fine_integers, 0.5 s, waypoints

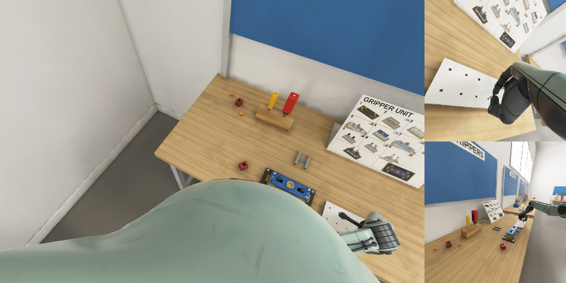R 341 -530 52, -18 -12 -98, 76 -65 -6, 0, tips 22 41 129, 26 64 131, 8 52 77, -13 50 69. Base. Camera 95 15 942, 49 12 -86, 24 -97 0
34056,-53032,5194,28035,13048,-3406,0,2243,4140,12899,2624,6441,13092,833,5248,7741,-1334,4963,6946,0,0,0

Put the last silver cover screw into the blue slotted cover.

38361,-41307,9455,23648,19158,-3130,46,2322,4919,12524,2685,5742,12698,831,5353,7615,-1336,5227,6711,-13,1,2
